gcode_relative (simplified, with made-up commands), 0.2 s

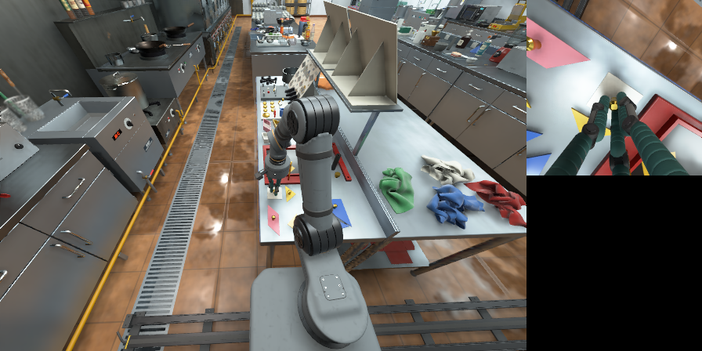R 511 97 846, 0 0 -100, 26 96 0, 15. Base. Camera 18 166 1511, 66 -2 -75, -3 -100 0

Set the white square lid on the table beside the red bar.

G91 G1 X-0.2 Y0.0 Z1.9 A0.0 B0.0 C0.0 S7.6
